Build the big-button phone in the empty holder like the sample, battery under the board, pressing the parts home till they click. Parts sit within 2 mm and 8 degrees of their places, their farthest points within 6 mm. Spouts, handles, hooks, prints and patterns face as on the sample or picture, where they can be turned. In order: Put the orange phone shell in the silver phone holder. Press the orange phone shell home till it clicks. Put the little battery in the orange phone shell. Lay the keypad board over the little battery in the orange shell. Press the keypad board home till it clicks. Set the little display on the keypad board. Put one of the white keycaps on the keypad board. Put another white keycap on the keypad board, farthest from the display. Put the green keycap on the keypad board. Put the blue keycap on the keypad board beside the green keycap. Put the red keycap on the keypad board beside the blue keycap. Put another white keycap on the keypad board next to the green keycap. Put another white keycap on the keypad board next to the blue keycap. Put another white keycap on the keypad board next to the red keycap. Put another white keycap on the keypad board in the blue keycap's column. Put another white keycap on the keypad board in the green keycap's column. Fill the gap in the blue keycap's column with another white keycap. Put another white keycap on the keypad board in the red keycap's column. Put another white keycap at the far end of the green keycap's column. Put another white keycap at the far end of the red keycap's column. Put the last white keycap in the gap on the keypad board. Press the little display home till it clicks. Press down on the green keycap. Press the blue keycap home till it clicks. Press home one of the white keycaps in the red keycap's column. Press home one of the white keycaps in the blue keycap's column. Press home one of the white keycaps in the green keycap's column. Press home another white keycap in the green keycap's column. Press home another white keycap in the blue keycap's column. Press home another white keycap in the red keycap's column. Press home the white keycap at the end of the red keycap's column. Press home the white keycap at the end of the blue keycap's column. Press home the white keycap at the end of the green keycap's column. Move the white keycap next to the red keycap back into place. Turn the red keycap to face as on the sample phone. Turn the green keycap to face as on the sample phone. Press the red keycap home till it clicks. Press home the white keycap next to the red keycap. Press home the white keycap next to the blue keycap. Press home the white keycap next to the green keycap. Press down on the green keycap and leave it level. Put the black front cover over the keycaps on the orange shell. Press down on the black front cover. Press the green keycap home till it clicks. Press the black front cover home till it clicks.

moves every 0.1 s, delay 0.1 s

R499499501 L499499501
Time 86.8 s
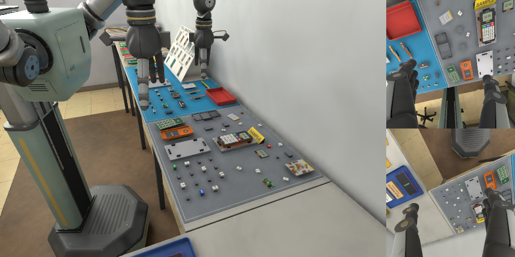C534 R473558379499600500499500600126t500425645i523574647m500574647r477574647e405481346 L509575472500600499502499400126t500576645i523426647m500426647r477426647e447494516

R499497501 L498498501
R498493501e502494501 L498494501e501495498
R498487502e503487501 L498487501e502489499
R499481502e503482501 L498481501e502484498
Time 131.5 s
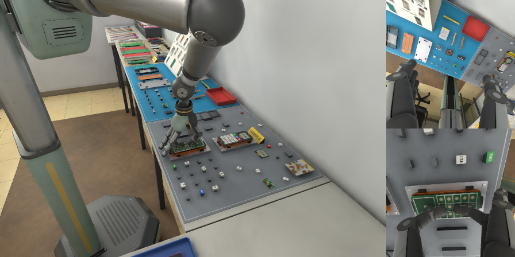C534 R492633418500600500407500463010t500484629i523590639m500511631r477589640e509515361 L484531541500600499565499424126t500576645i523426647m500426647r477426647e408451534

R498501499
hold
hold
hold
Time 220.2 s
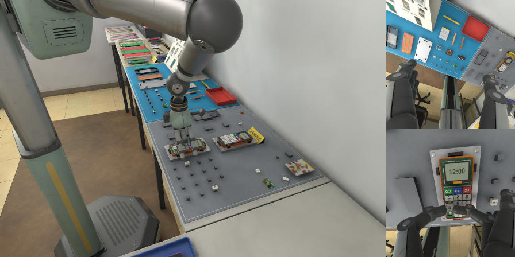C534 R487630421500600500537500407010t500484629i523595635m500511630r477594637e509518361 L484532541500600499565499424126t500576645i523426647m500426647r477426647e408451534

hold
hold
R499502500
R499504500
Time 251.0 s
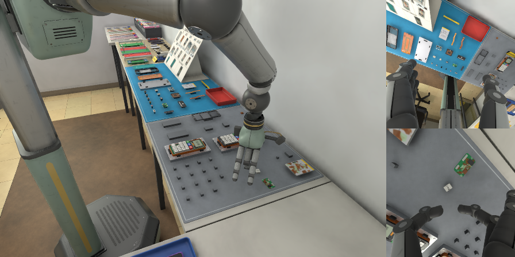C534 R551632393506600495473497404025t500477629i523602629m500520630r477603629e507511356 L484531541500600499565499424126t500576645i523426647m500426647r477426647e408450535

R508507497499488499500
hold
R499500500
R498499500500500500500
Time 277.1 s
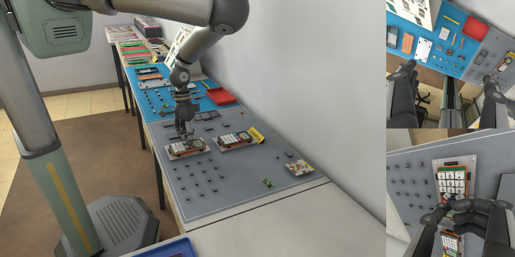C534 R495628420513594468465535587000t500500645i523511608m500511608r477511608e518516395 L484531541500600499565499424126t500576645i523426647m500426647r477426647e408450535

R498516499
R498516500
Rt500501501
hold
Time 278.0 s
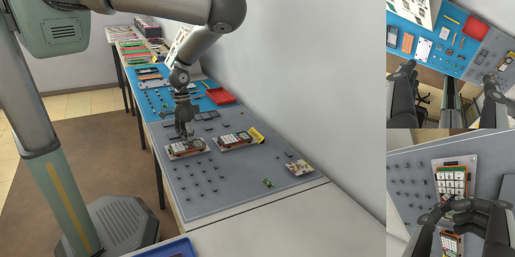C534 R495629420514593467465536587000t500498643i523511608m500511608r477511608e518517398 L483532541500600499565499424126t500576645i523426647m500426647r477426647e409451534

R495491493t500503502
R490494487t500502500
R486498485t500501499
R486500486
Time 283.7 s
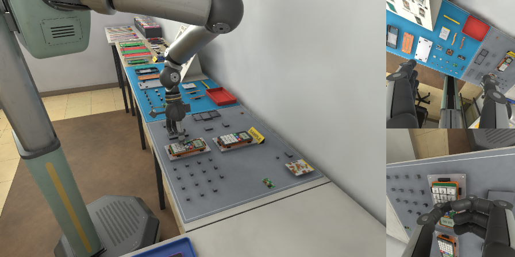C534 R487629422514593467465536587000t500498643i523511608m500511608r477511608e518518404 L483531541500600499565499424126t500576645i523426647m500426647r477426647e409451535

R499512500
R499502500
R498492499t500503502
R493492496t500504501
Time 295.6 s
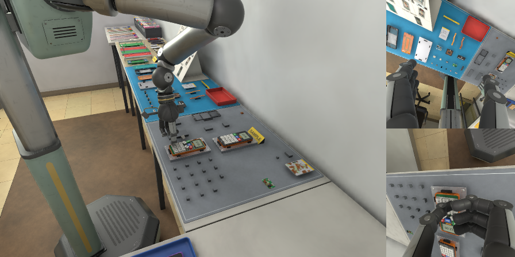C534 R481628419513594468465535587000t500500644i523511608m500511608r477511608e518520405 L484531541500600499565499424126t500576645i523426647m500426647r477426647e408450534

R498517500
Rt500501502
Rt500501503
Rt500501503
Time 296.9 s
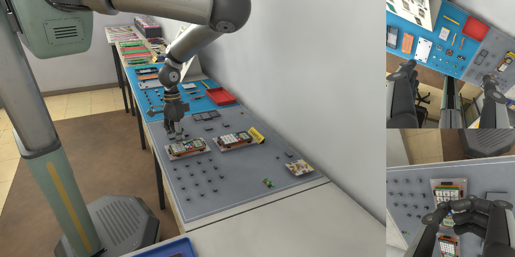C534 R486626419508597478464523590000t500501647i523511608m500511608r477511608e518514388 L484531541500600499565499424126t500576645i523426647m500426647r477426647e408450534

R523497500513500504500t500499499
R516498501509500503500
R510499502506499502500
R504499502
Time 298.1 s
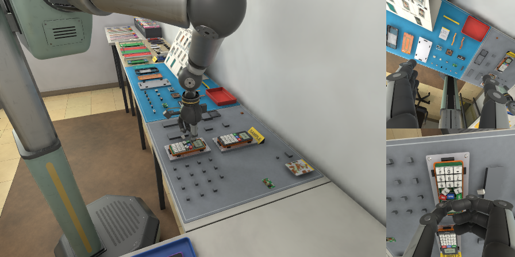C534 R497625420500600500463500593000t500500645i523511608m500511608r477511608e509511360 L484531541500600499565499424126t500576645i523426647m500426647r477426647e408451534

hold
hold
Rt500498501i500501503m500500502r500501503
Rt500483506i500512520m500506517r500512520
Rt500456507i500545535m500528535r500543536
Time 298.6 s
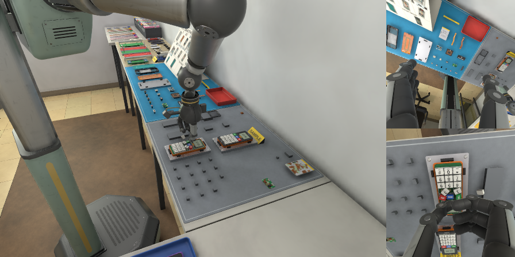C534 R497625420500600500463500593000t500499646i523511611m500512610r477512611e509511360 L484531541500600499565499424126t500576645i523426647m500426647r477426647e408451534

Rt500437502i500573525m500552535r500574524
Rt500440495i500569505m500554519r500572502
Ri500545489m500535503r500547487
Rt500479493i500520489r500522488
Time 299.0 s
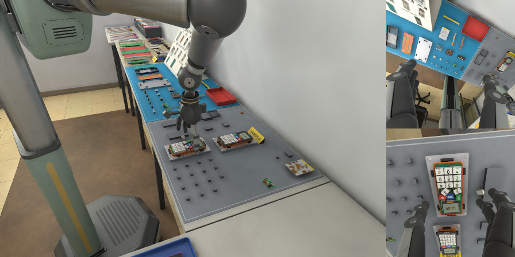C534 R497625420500600500463500593110t500438651i523586640m500566648r477587639e509511360 L484531541500600499565499424126t500576645i523426647m500426647r477426647e408451534

Ri500510493m500504499r500509493
Ri500507494r500504496
Rt500501499i500505496m500498500
R499500500500500499500t500505499m500493500
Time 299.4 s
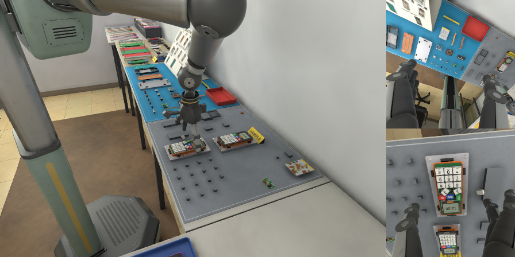C534 R497625420500600500463500593126t500426646i523601631m500573647r477599632e509511360 L484531541500600499565499424126t500576645i523426647m500426647r477426647e408451534

Rt500508499m500491500
R498499499500501499500t500510499m500490499
R498499499500502499500t500510499m500490499
R498499499500503500500t500508500m500490500
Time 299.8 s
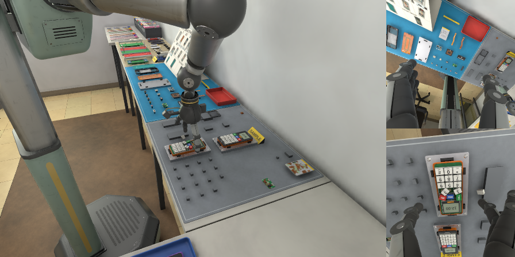C534 R497625420501600500464500593108t500435645i523603629m500561647r477598633e509511360 L484532541500600499565499424126t500576645i523426647m500426647r477426647e408451535

R498499500500505500500t500507500m500490500
R498499499500506500500t500506500m500489500
R497499499500506500500t500507500m500489498
R497499499500507500500t500508500m500489494
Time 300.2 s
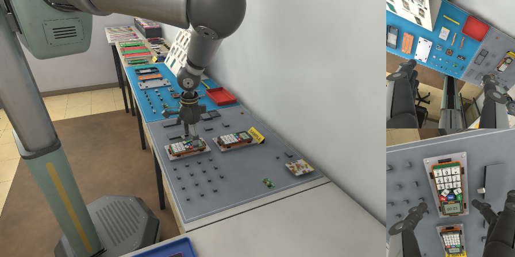C534 R497625420501600500471500596087t500444645i523603629m500549646r477598633e509511359 L484532541500600499565499424126t500576645i523426647m500426647r477426647e408451535

R497499499500507500500t500508500m500489489
R497499499500507500500t500509499m500489487
R498499499500508500500t500509495m500490490
R498499499500508500500t500509492m500490495
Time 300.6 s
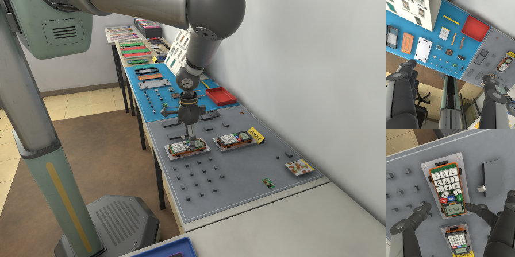C534 R496625419501600500482500598063t500452645i523603629m500533634r477598633e509511359 L484532541500600499565499424126t500576645i523426647m500426647r477426647e408451535

R498499499500508500500t500509489m500490498
R497499499500507500500t500509487m500490499
R497499499500507500500t500509491m500495500
R497499499500508500500t500508495m500495500
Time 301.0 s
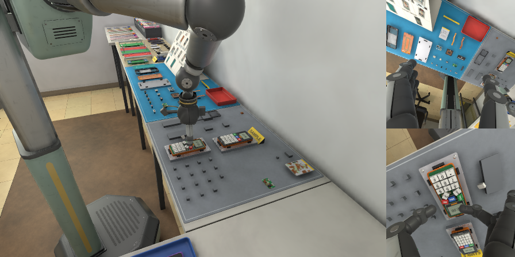C534 R495625419501600500493500600039t500466632i523603629m500522631r477598633e508512358 L484532541500600499565499424126t500576645i523426647m500426647r477426647e408451535

R498499499500508500500t500507499m500495500
R498500498500507500500t500506500
R497500498500507500500t500507501
R497499499500508500500t500506500
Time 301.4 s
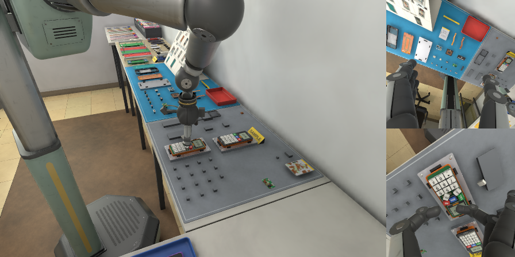C534 R495625418501600500505500600026t500473629i523603629m500517631r477598633e508512358 L484532541500600499565499424126t500576645i523426647m500426647r477426647e408451535

R497499499500508500500t500505500
R497499499500507500500t500504500
R498499499500507500500t500504500
R498499499500508500500t500503499i500499501m500495498r500504496
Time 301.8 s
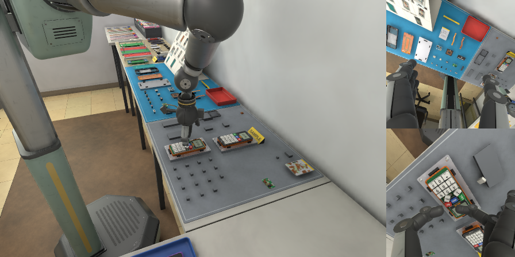C534 R494625418500600500517500599020t500479629i523603629m500516630r477598633e508512357 L484532541500600499565499424126t500576645i523426647m500426647r477426647e408451535

R497499499500508500500t500501500i500499500m500500501
R497499499500508500500t500501500m500499500
R498499499501507500500t500502500i500501499m500502501
R498499498501507500500i500501500r500504496
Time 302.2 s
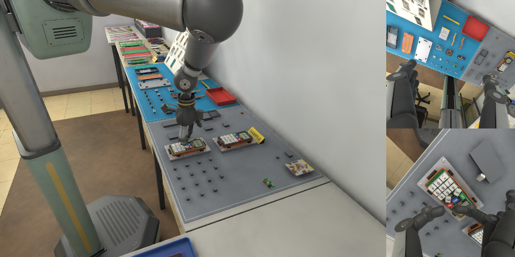C534 R494625417500600500529500596016t500481629i523601629m500514630r477598633e507512357 L484532541500600499565499424126t500576645i523426647m500426647r477426647e408451535

R497499498500507500500
R497499499500507500500
R497499500500506500500
R498500500500505500500r500504496
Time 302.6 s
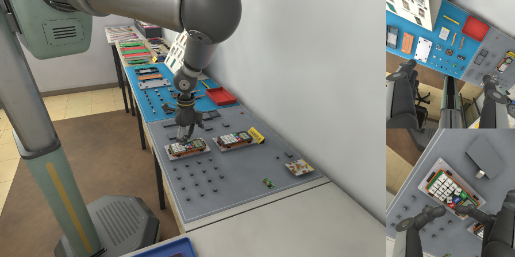C534 R493625417500600500539500592016t500482629i523603629m500515631r477598634e507512355 L484531541500600499565499424126t500576645i523426647m500426647r477426647e408451535

R498503499500504500500e502499505
R498508499500503500500
R499511500
R499510500500501500500
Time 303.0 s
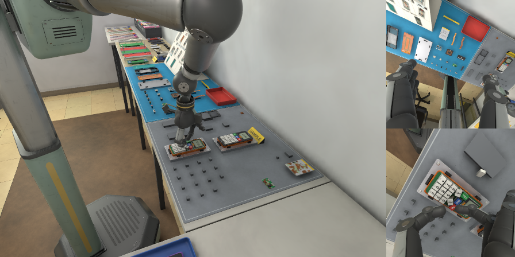C534 R493628416500600500544500590016t500482629i523602630m500516631r477597634e507512357 L484532541500600499565499424126t500576645i523426647m500426647r477426647e408450535

R499506500r500504497
R499502500
hold
Rr500504496
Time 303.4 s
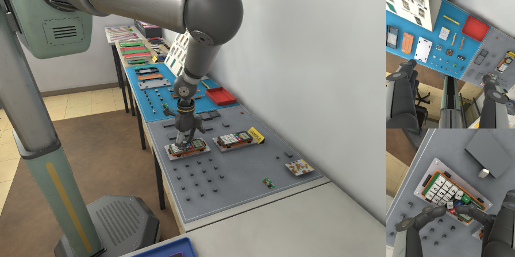C534 R493631416500600500544500590016t500482629i523602630m500516631r477599632e508514358 L484532541500600499565499424126t500576645i523426647m500426647r477426647e408451535

hold
Rr500504497
Rr500503498
Rr500503497
R499498500
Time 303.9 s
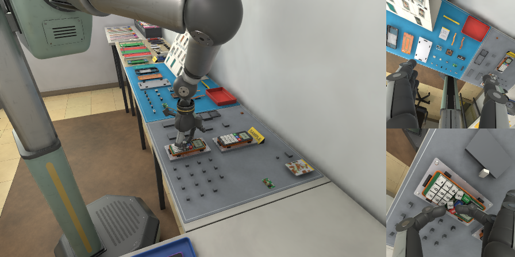C534 R493631416500600500544500590016t500482629i523602630m500516631r477602630e508513358 L484532541500600499565499424126t500576645i523426647m500426647r477426647e408451535

Rr500502498
hold
hold
R499504501
R499507501
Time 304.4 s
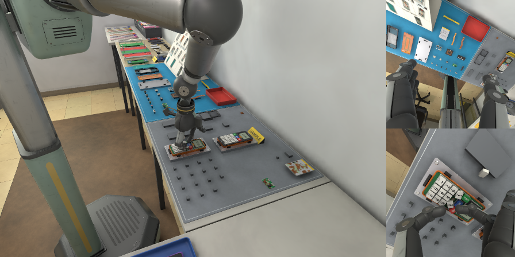C534 R493630416500600500544500590016t500482629i523602630m500516631r477601631e508513357 L484532541500600499565499424126t500576645i523426647m500426647r477426647e408451535

R498506500
R498504500
hold
hold
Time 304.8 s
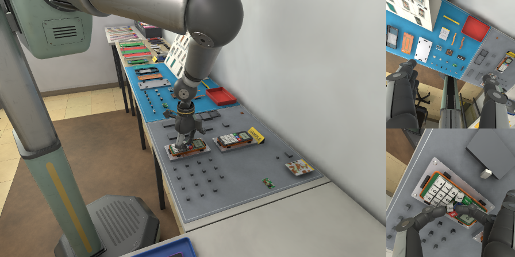C534 R493633416500600500544500590015t500483629i523602630m500516630r477601631e508515359 L484532541500600499565499424126t500576645i523426647m500426647r477426647e408450535

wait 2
Rt500503501m500497501r500502498
Rt500504500m500495500
Rt500504500
Rt500504500m500495500r500502498
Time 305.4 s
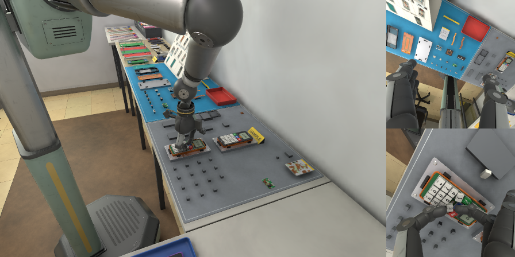C534 R493633417500600500544500590012t500484629i523602630m500514630r477601631e508515359 L484532541500600499565499424126t500576645i523426647m500426647r477426647e408451535

Rm500496501
Rt500503501m500496501
Rt500499500m500499499r500502499
Ri500498502r500500499
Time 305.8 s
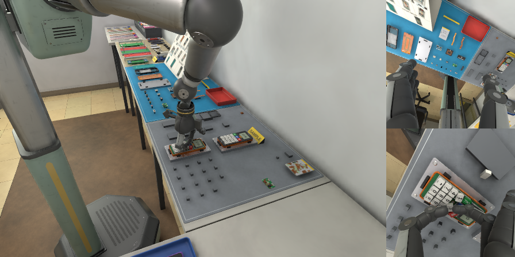C534 R493633417500600500544500590006t500486629i523602630m500510631r477600631e508515359 L484531541500600499565499424126t500576645i523426647m500426647r477426647e408451535

Ri500497502r500499501
Rt500501500i500497502m500498500r500496503
hold
Ri500496503
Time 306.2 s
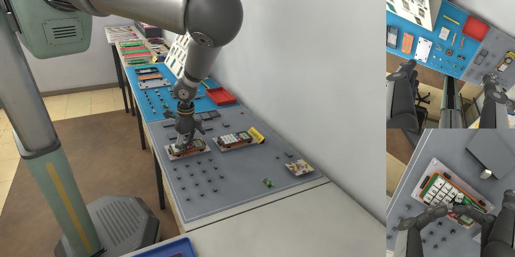C534 R493633417500600500544500590007t500486628i523599632m500510630r477600632e508515359 L484532541500600499565499424126t500576645i523426647m500426647r477426647e408451535

Rr500498502
hold
hold
R499498499r500501499
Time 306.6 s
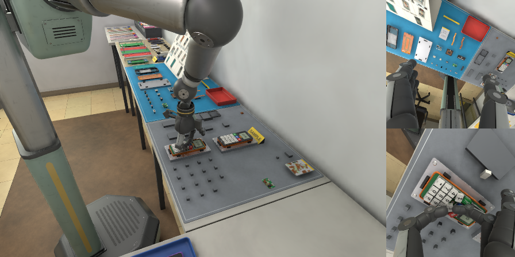C534 R493633417500600500544500590007t500486628i523596635m500510630r477596635e508515359 L484532541500600499565499424126t500576645i523426647m500426647r477426647e408451535

R499495499
R499491500500505499500m500498499
R499490499500513499500m500497499r500499500
R499493498500524500500r500498501
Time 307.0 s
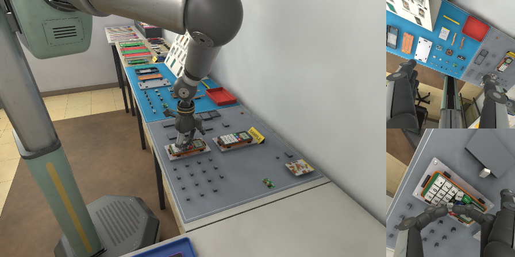C534 R493631416500600500547500588006t500486629i523595635m500510631r477597634e508514358 L484532541500600499565499424126t500576645i523426647m500426647r477426647e408451535

R500497498500534500500
R501499498500538500500
R501501497500535500500e500500500
R500502498500523500500
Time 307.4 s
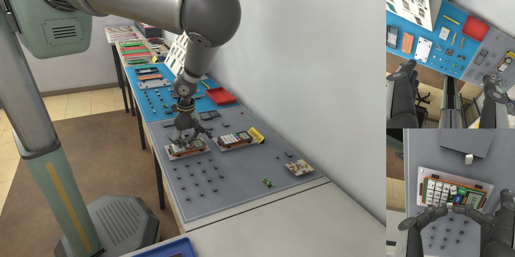C534 R494630416500600500581500558006t500486629i523595635m500510631r477595635e507514356 L484531541500600499565499424126t500576645i523426647m500426647r477426647e408451535

R499501499501512500500
R498501500501505500500
R498500500
R499499500
